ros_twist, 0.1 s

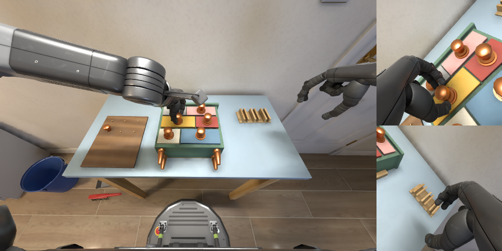R 381 -344 229, 0 0 -100, 94 33 0, 55, tips 15 12 125, 24 81 125, 6 82 125, -10 40 66, -22 39 59. L 429 38 135, 0 0 -100, -97 26 0, 30, tips 15 -24 124, 24 -69 125, 6 -69 125, -10 -40 66, -21 -39 60. Base. Head 0 46. Camera 133 0 469, 60 0 -80, 0 -100 0

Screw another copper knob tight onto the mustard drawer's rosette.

right_twist: {linear: {x: -0.002, y: -0.006, z: -0.001}, angular: {x: 0.00, y: 0.00, z: 0.00}}
right_gripper: {position: 0.055}
right_thumb: {thumb_x: 0.000, thumb_y: 0.000, thumb_z: 0.000}
right_index: {index_x: 0.000, index_y: 0.000, index_z: 0.000}
right_middle: {middle_x: 0.000, middle_y: 0.000, middle_z: 0.000}
right_ring: {ring_x: 0.000, ring_y: 0.000, ring_z: 0.000}
right_little: {little_x: 0.000, little_y: 0.000, little_z: 0.000}
left_twist: {linear: {x: 0.002, y: -0.004, z: -0.001}, angular: {x: -0.01, y: 0.00, z: 2.07}}
left_gripper: {position: 0.030}
left_thumb: {thumb_x: 0.000, thumb_y: 0.000, thumb_z: 0.000}
left_index: {index_x: 0.000, index_y: 0.000, index_z: 0.000}
left_middle: {middle_x: 0.000, middle_y: 0.000, middle_z: 0.000}
left_ring: {ring_x: 0.000, ring_y: 0.000, ring_z: 0.000}
left_little: {little_x: 0.000, little_y: 0.000, little_z: 0.000}
cmd_vel: {linear: {x: 0.000, y: 0.000}, angular: {z: 0.00}}
head: {pan: 0.00, tilt: 0.00}
